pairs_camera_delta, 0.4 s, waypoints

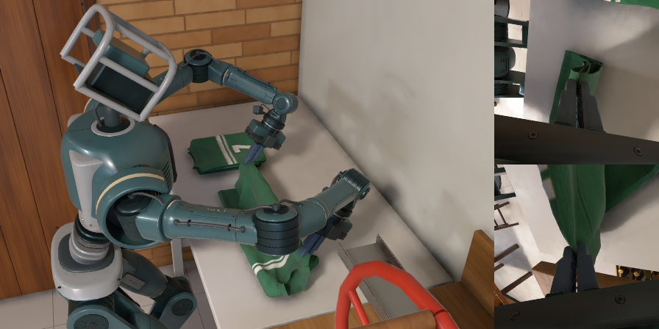R 143 213 1385, -50 80 34, 81 29 50, 4. L 6 -13 1726, -51 79 34, 80 30 51, 4. Base. Camera 1863, -1 -83 -56

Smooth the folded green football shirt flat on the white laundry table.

R: position x=+5 y=+3 z=+5 rotation rx=-0.1 ry=-0.1 rz=+0.1 grip=+1 | L: position x=+5 y=+3 z=+5 rotation rx=-0.2 ry=-0.2 rz=+0.5 grip=+1 | base forward=+0 left=+0 turn_left=+0.0
